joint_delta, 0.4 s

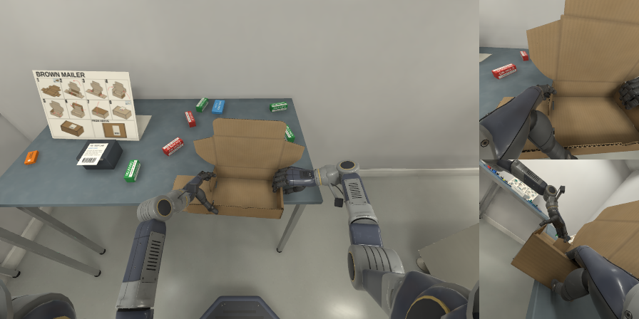R joints 29 34 -22 45 80 -92 -105, 506 -148 34, 6 52 -85, 6 85 52, 14, tips 16 35 123, 20 66 124, 4 62 125, -12 64 121, -27 77 109. L joints 6 -2 -5 98 34 -53 12, 480 87 62, 11 -65 -75, -99 -16 -1, 96, tips 15 25 115, 23 -118 117, 1 -121 117, -12 -119 114, -28 -116 93. Torso joints 634. Base. Head 0 50. Camera 106 0 691, 64 0 -77, 0 -100 0

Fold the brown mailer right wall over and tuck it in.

R492502501470501509485490t500505499i500500501m500498499r500498500l500499500 L501504501492508489501499t500500500i478495493m517528504r500500500l500500500 B500500500
